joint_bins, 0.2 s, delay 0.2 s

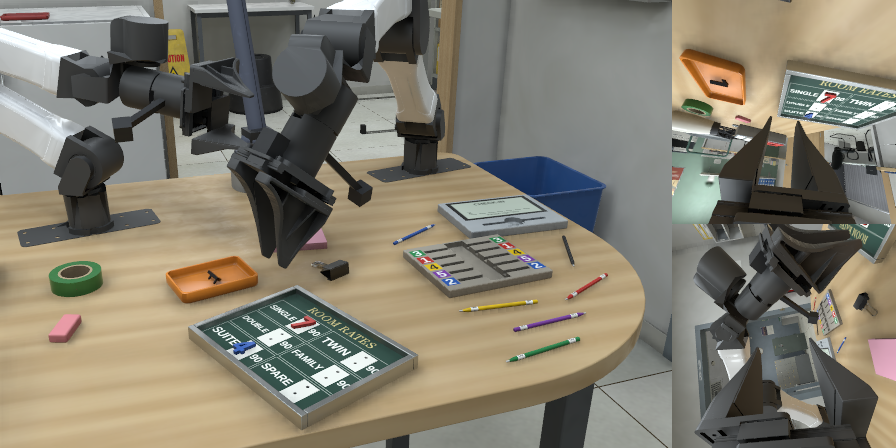R joints 52 -62 167 -9 100 -91, 285 -132 194, 74 66 -12, -6 -11 -99, 63. L joints 47 49 51 46 71 -26, 420 -146 71, 12 -61 -79, 98 18 0, 31. Camera 1079 -422 401, -82 43 -38, 47 88 0

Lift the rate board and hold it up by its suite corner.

128 128 128 128 128 128 214 128 128 132 125 129 129 105
